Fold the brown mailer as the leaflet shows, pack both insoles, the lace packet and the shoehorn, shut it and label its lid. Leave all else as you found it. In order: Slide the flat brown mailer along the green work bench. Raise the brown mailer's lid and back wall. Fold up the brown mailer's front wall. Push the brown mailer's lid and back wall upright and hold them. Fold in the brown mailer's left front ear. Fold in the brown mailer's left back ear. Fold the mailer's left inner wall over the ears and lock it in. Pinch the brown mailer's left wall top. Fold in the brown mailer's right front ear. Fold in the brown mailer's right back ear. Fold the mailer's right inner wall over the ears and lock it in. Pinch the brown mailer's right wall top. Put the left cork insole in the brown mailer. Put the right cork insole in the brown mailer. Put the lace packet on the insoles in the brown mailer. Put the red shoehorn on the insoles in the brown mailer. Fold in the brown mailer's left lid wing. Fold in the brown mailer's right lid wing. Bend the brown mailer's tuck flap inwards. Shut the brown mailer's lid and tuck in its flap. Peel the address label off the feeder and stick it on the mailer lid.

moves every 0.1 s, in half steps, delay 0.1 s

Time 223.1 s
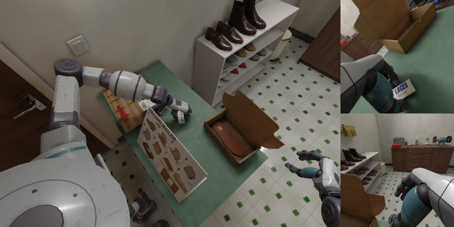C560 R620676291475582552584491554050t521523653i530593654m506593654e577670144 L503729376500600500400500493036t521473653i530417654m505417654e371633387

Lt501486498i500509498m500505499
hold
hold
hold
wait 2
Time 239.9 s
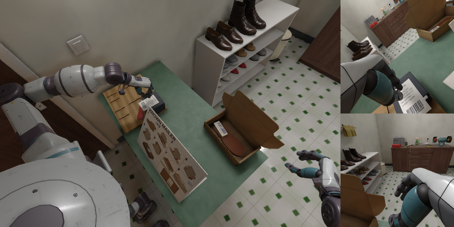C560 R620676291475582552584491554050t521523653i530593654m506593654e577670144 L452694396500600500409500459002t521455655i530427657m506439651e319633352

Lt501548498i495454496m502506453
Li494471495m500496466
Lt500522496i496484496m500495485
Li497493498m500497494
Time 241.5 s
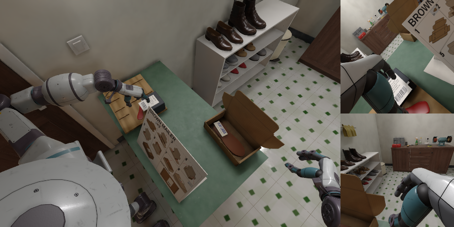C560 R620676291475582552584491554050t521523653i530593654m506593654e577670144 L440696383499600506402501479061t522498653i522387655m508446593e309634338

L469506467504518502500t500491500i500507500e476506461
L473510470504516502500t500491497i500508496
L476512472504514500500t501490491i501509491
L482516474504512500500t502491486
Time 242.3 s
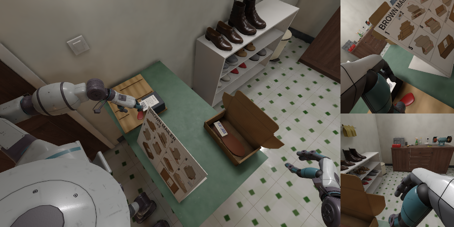C560 R620676291475582552584491554050t521523653i530593654m506593654e577670144 L431700373500599513400500499036t523482642i523404641m508446593e301634325

L503528489504506500500i501501498
L504530491504506500500t500499499
L506528490507506500500t500499499i500501500
L505530492507506500500
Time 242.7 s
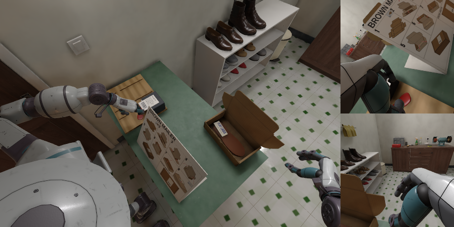C560 R620676291475582552584491554050t521523653i530593654m506593654e577670144 L432706371501599517400500503032t523478637i524406638m508446593e301635325

L505528492506506499500t501499499
L505530492506506499500t500498500i500502499m500500499e502502503
L506528490506506499500t500499497i500501497m500499500e502504503
L506528490505506501500t500499500i500502500m500500499e505506509
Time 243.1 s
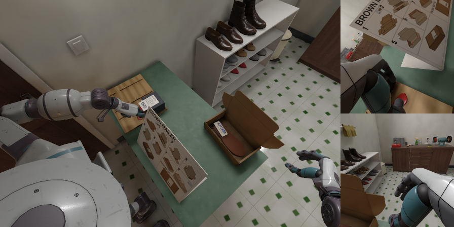C560 R620676291475582552584491554050t521523653i530593654m506593654e577670144 L433712369502598521400500507030t523477636i524407638m508446593e302634326

L505524492504506500500t500501500i500499500m500500501
L502518496t500500499i500500499
hold
hold
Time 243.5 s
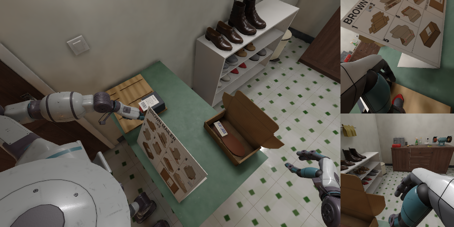C560 R620676291475582552584491554050t521523653i530593654m506593654e577670144 L434716368503597524401500510029t523476634i524408636m508446593e302635327

hold
L501512509515504498500
L503522517528510497500
L504530519536512495500
L504528519535512493500e493528481
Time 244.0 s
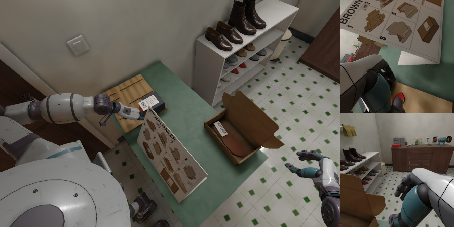C560 R620676291475582552584491554050t521523653i530593654m506593654e577670144 L434718370504595532401500513029t524476634i524408636m508446593e302635326

Re500500500 L503530521534510494500e494536478
L503528524529510494500e496536481
L505528527525508495500
L503528528520508495500
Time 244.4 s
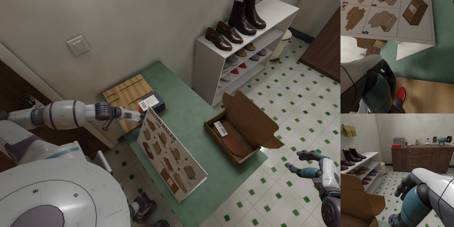C560 R620675291475582552584491554050t521523653i530593654m506593654e577670144 L435724375511584552402500521029t524476634i524408636m508446593e301641323

L502518520
L501506509504502500500
hold
hold
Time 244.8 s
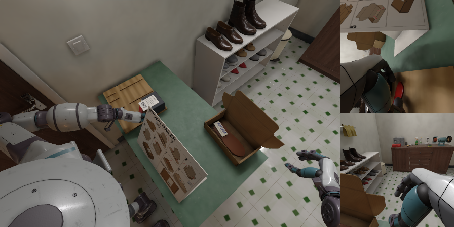C560 R620676291475582552584491554050t521523653i530593654m506593654e577670144 L436727380515579559403500524029t524476634i524408636m508446593e301645323

hold
L500502500501500497500
L499506503500500496500
L499508505500500496500
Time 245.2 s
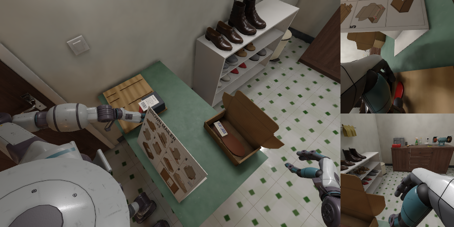C560 R620676291475582552584491554050t521523653i530593654m506593654e577670144 L436728380515579560403501524029t524476634i524408636m508446593e301645322

L500510504498500497500
L501510502
L500510500499500498500
L500498500t502501501
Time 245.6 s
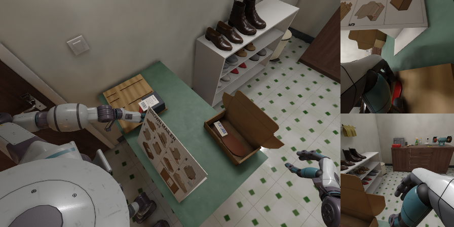C560 R620676291475582552584491554050t521523653i530593654m506593654e577670144 L436729381517579559403503524029t523476633i524408636m508446593e302645323

L500498500500500500500
hold
Lt501500500
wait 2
Lt500497500i500503500
Lt500495500i500505500
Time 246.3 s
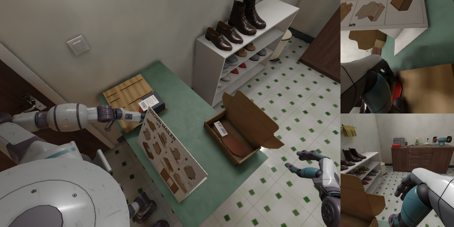C560 R620676291475582552584491554050t521523653i530593654m506593654e577670144 L436729381517579559403503524029t524476634i524408636m508446593e301645323

hold
Lt501496500i501505500
Lt501497500i501506500
Li501506500
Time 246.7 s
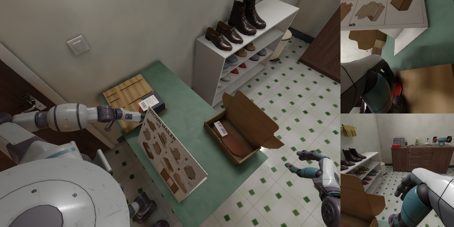C560 R620676291475582552584491554050t521523653i530593654m506593654e577670144 L436729381517579559403503524021t524471634i525414636m508446593e301645323

Lt500497500i500505500
Lt500501499i500501499m500500499
Lt500499499i500502498m500500497
Lm500501496
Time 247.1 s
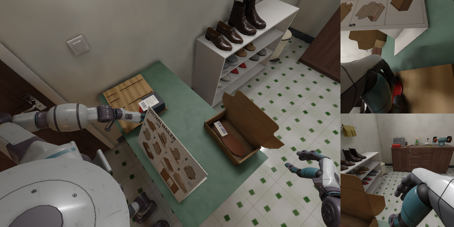C560 R620676291475582552584491554050t521523653i530593654m506593654e577670144 L436729380517579559403503524018t524470633i526418635m508446593e301645322

Li500502500m500500496
Lm500500496
Lm500500497
Lm500500497
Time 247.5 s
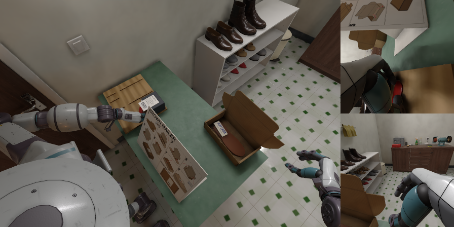C560 R620676291475582552584491554050t521523653i530593654m506593654e577670144 L436728380517579559403503524018t524470633i526418635m508446587e301645322

hold
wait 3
L494500494496500500500
L487500489491500501500
L484500484485500502500
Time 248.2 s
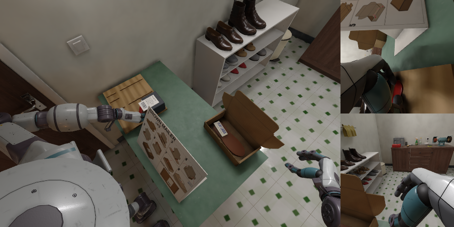C560 R620676291475582552584491554050t521523653i530593654m506593654e577670144 L436728380517579558403503524018t524470633i526418636m508446585e301644323

L484500484480502505500t500498500i500503499
L484500484475502508500e514416543
L482500485471502510500
L481502484470500509500
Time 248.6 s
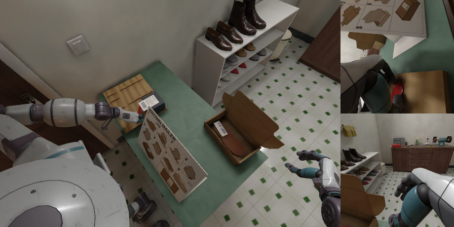C560 R620676291475582552584491554050t521523653i530593654m506593654e577670144 L432729376515587547403504524016t524469633i526418636m508446585e303630328

L483502482468500510500i501504499
L483502482468500510500t501498499i501505498m500500499
L482502485471500510500t501498499m500500498
L488502491482500506500t501497499i501504499m500499497
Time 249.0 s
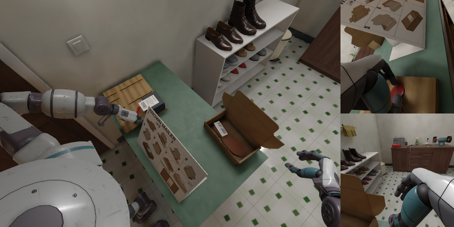C560 R620676291475582552584491554050t521523653i530593654m506593654e577670144 L428729372509596528403503524014t524467633i526421635m508446585e307617336

Lt500498500
Li500502500
hold
Li500501500m500501502
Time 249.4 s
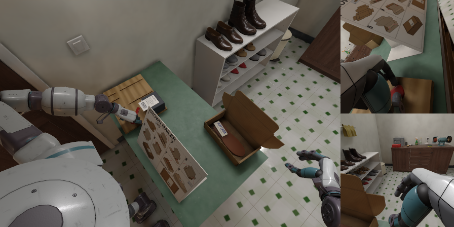C560 R620676291475582552584491554050t521523653i530593654m506593654e577670144 L427729370507598520403502524010t524464632i527424634m508445582e308616336

L498502497i500501500
L497502488
L497500483t500499500m500500501
L497500483m500500501
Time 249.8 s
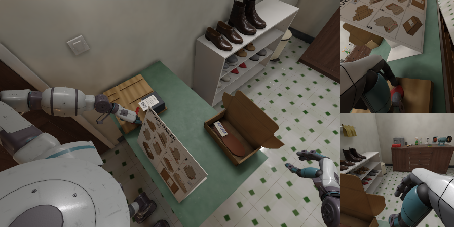C560 R620676291475582552584491554050t521523653i530593654m506593654e577670144 L427729369507598520403502524009t524464632i527424634m508446584e308616336

L498500489t501501501i500499500m500500502
L500498496t500505501i499494501m500500504
Lt500508502i498487501m500500507
L498496501t500509502i498487501m500500507
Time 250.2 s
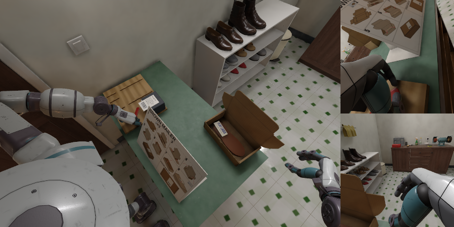C560 R620676291475582552584491554050t521523653i530593654m506593654e577670144 L426729367507598520403502524011t524465633i526423635m508446586e307615335

L499496503497500499500t500506500m500500504
L501496506496500500500
L501498513494498501500
L501500521490494503500
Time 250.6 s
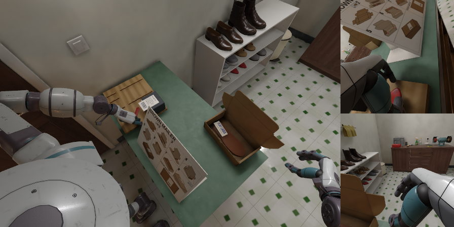C560 R620676291475582552584491554050t521523653i530593654m506593654e577670144 L426728367507598519403502524026t524474633i525410636m508446593e307615335

L502502527487492505500i500500499
L502502531484492505500e510516520
L503502533486494504500e513516522
L503502533486492504500e512516521
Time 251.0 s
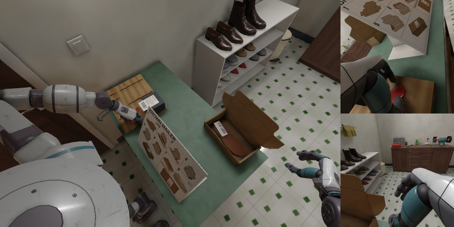C560 R620676291475582552584491554050t521523653i530593654m506593654e577670144 L426728372504599511402501519026t524474633i525410635m508446593e309617338

L503502524489494504500
hold
hold
hold
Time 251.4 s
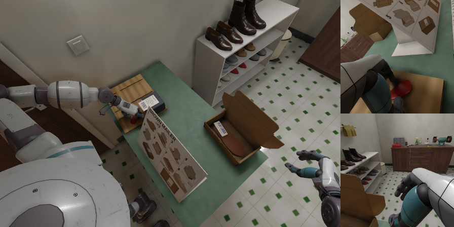C560 R620676291475582552584491554050t521523653i530593654m506593654e577670144 L427729377501600503401501516026t524474633i525410635m508446593e311619341

hold
hold
L501504502498500501500t500499500
L502508503496502500500t500497500i500503500m500500498
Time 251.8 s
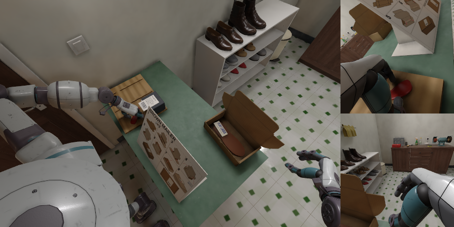C560 R620676291475582552584491554050t521523653i530593654m506593654e577670144 L427729376501600504401500516026t524474633i525410635m508446593e311619341

L502510503494504501500t500499500i500501500m500499500
L501510502t500497500i500502500m500500499
L501510502t500499500i500499500m500500501
L500498500t500501500i500499501
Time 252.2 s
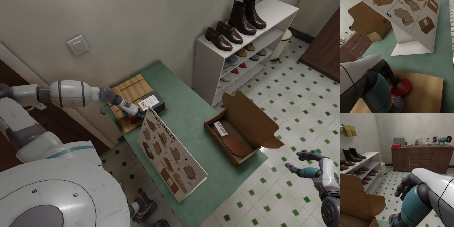C560 R620676291475582552584491554050t521523653i530593654m506593654e577670144 L427730377500600501402500517023t524472633i525412634m508445592e312620343

Lt500501500
hold
L500502500
hold
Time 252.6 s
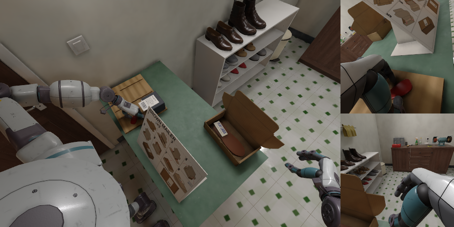C560 R620676291475582552584491554050t521523653i530593654m506593654e577670144 L427730377500600501402500517023t524472633i525411635m508446593e312620343

hold
Lt500498500i500502500
Lt500495500i500505500
hold
Li500505500
Lt500498500i500504500
Li501504500
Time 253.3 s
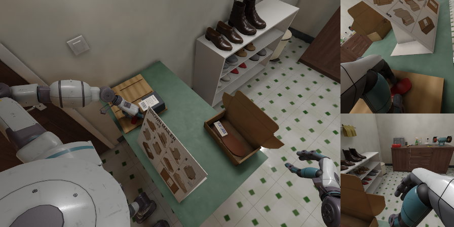C560 R620676291475582552584491554050t521523653i530593654m506593654e577670144 L427730377500600501402500517016t524468633i526417635m508446593e312620343

Lt500501500i500501500
L498502501t500499499i500502499m500500496
hold
Lt501497499i501504499m500500496
L500502500m500500496
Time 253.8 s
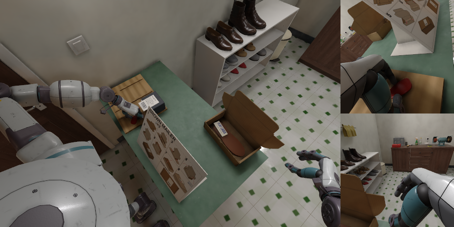C560 R620676291475582552584491554050t521523653i530593654m506593654e577670144 L427730377500600501402500517016t524468633i526418635m508446589e312620343

Lm500500496
Lm500500496
Lm500500496
hold
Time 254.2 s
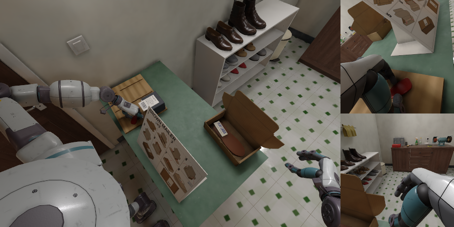C560 R620676291475582552584491554050t521523653i530593654m506593654e577670144 L427730377500600501402500517015t525467633i526418635m508445585e312620343

hold
hold
Lt500498499m500499499
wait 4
L500494500
L500488500
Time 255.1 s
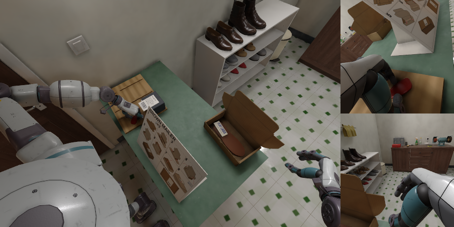C560 R620676291475582552584491554050t521523653i530593654m506593654e577670144 L427730377500600501402500517016t525467633i526418635m508444581e312620343

L499482498
L500482496
L500482496
L498484497
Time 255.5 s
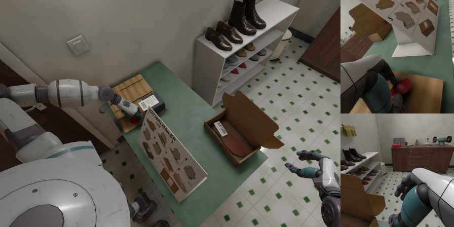C560 R620676291475582552584491554050t521523653i530593654m506593654e577670144 L427727376500600501402500517016t525467633i526418635m508444581e311619342

L498490497497500499500
hold
L500500500
hold
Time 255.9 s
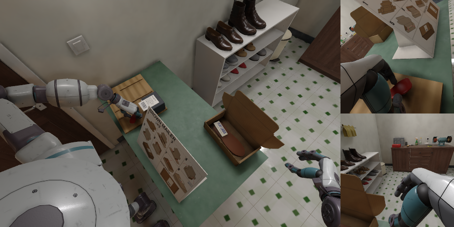C560 R620676291475582552584491554050t521523653i530593654m506593654e577670144 L426725376501600500402501517016t525467633i526418635m508444581e310619341

hold
Le499508498
Le493520492
Le491528489
Le490530487
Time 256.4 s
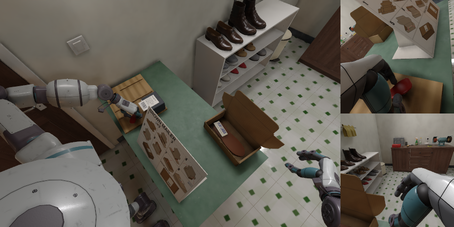C560 R620676291475582552584491554050t521523653i530593654m506593654e577670144 L426725376501600500402501517016t525467633i526418635m508444581e310621340

Le489532486
Le489532486
Le492538486
L500500500e492536486
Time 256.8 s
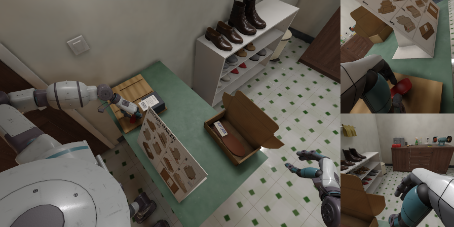C560 R620676291475582552584491554050t521523653i530593654m506593654e577670144 L426725376501600500402501517016t525467633i526418635m508444581e308627337

Le491536485
Le491536485
Re499498498 Le494538485
Le492538484
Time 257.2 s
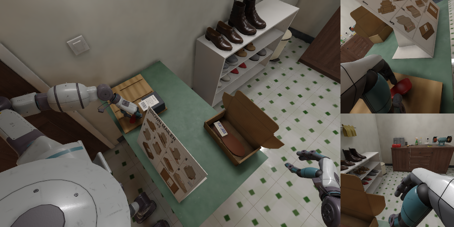C560 R620676291475582552584491554050t521523653i530593654m506593654e577670144 L426725376501600500402501517016t525467633i526418635m508444581e306634334

Le496538486
L500500500
hold
hold
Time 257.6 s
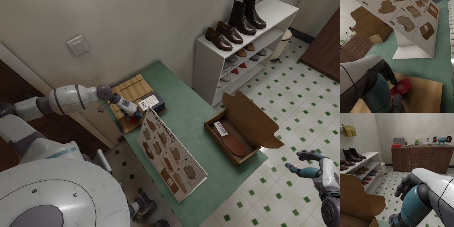C560 R620676291475582552584491554050t521523653i530593654m506593654e577670144 L426725376501600500402501517016t525467633i526418635m508444581e306641332

hold
L495476496
L488452491
L487436489e484500470
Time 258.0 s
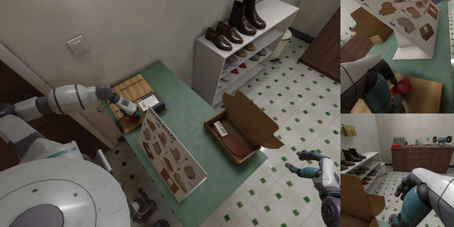C560 R620676291475582552584491554050t521523653i530593654m506593654e577670144 L426722375501600500402501518016t525467633i526418635m508444581e305641331

L490436494e488504477
L499432503e494502490
L510432513e501496506
L528444523498498501500e518498534
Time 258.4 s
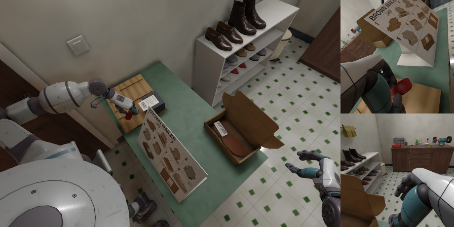C560 R620675291475582552584491554050t521523653i530593654m506593654e577670144 L424709375501600500402501517016t525467633i526418635m508444581e303641326

L549456536e530492559
L568478548498496501500e547490582
L583488557500496500500e558484593
L590498560500496500500
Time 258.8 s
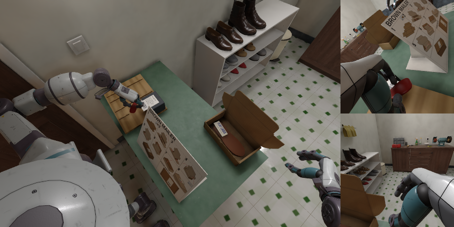C560 R620675291476582552584491554050t521523653i530593654m506593654e577670144 L435701382500600499401501515016t525467633i526418635m508444581e308640336

L590496558500496500500
L589496552
L588496545502496499500
L588498534502496499500
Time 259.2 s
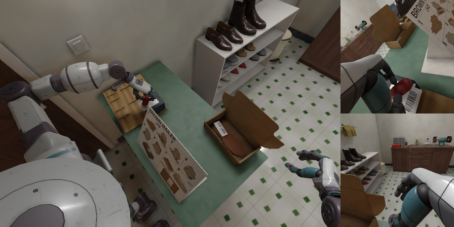C560 R620676291475582552584491554050t521523653i530593654m506593654e577670144 L453700394500600498401500513016t525467633i526418635m508444581e322635356

L589500524502496499500
L588500510502496499500
L588500499502496499500
L585500486502496499500
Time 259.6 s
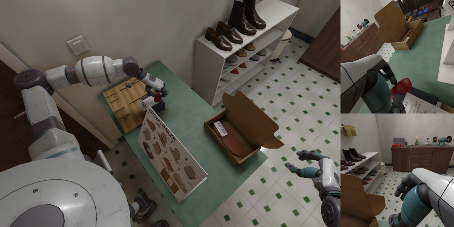C560 R620676291475582552584491554050t521523653i530593654m506593654e577670144 L470700398499600499401500510016t525467633i526418635m508444581e337631369

L587502474501496497500
L585504459e561486540
L584506450502498499500e565482538
L583504441502496499500e567484534
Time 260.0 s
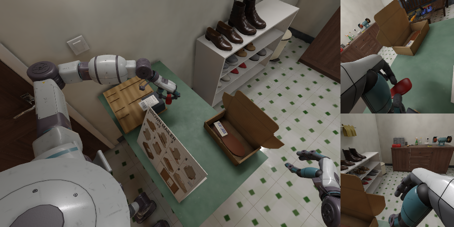C560 R620676291475582552584491554050t521523653i530593654m506593654e577670144 L488701392500600499400500508016t525467633i526418635m508444581e350628378

L583506436e572486534
L584506434e581486533
L585504435501498497500e584486531
L584506434499496498500e587486529
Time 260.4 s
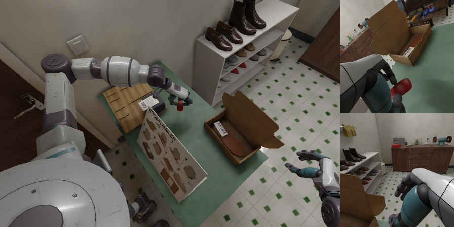C560 R620676291475582552584491554050t521523653i530593654m506593654e577670144 L505702380500600499400500506016t525467633i526418635m508444581e365625385

L584504434
L584504434500498500500
L585504435502496499500
L585506435e601494517
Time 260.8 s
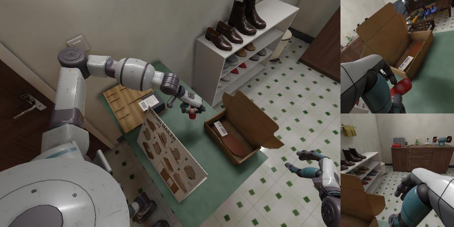C560 R620676291475582552584491554050t521523653i530593654m506593654e577670144 L521703366499600499400499504016t525467633i526418635m508444581e384622391

L585504435501498497500e607492511
L584506434499498498500e605494507
L584504434499496498500e604500503
L584506434e608502498
